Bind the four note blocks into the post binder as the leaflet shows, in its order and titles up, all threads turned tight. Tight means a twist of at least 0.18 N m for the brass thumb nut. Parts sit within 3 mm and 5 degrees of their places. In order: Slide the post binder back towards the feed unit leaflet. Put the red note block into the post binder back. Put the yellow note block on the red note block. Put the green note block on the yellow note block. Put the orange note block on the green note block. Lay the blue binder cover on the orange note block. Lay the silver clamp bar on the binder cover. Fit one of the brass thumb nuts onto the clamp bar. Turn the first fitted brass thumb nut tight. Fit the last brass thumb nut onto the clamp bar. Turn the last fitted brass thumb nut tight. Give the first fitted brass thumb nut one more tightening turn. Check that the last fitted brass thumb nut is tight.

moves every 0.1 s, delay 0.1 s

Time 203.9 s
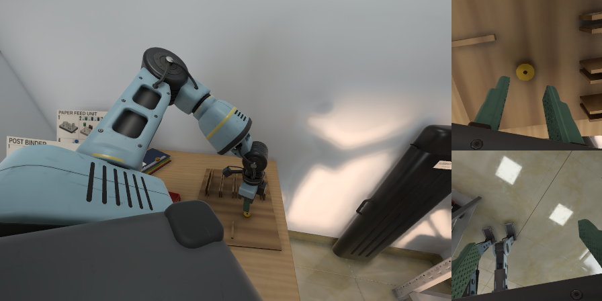C533 R627561202501600500556500417110e585502137 L522618340500600500545499589038e463514348 E556533

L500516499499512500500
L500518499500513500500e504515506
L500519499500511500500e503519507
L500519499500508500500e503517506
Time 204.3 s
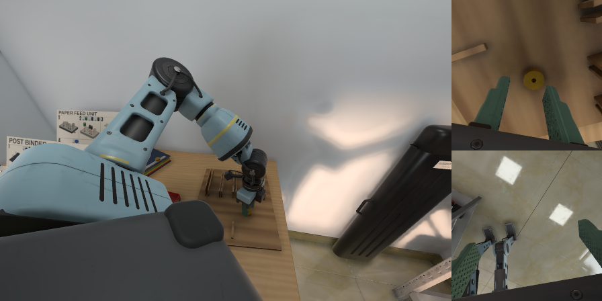C533 R627561202501600500556500417110e585502137 L522626340500600500562500579038e465521351 E556533

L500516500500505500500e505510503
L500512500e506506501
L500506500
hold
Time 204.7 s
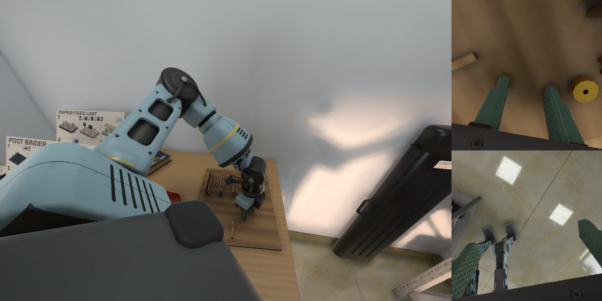C533 R627560201501600500556500417110e585501137 L522632340500600500565500576038e467524351 E556533

L500500500
hold
L500499500500501500500
L500490500500504500500
L501483501500507500500
